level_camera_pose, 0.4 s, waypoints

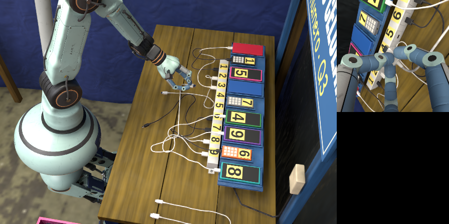R 66 1064 982, 70 68 -19, -64 73 24, 6, tips 0 -6 141, 14 2 144, -13 2 144. Base. Camera 1232, -1 78 62, 100 1 0
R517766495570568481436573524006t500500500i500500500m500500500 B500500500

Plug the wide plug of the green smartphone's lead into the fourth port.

R523778504570570484433572518000i483498491m517498491
